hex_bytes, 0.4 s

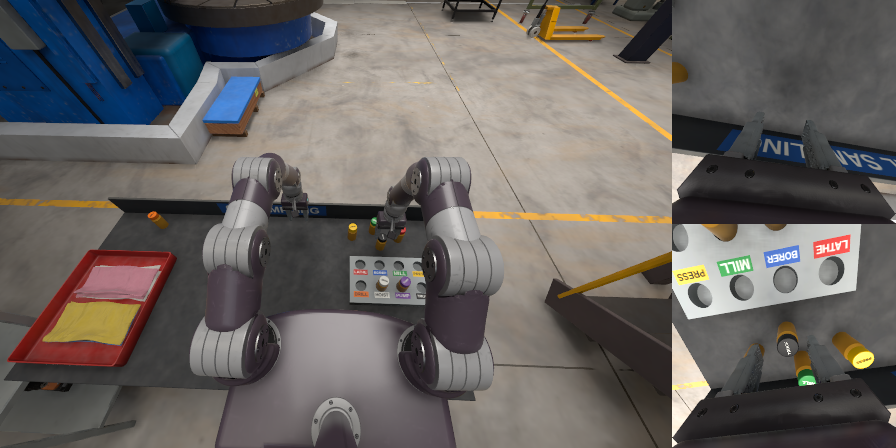R 197 750 467, 0 100 -1, -100 0 2, 62. L -155 747 553, 0 100 0, -100 0 2, 54. Base. Camera 875, 0 82 57, 100 0 0

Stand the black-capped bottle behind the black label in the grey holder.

77383382380080080056E8008008008008008006CD800800800
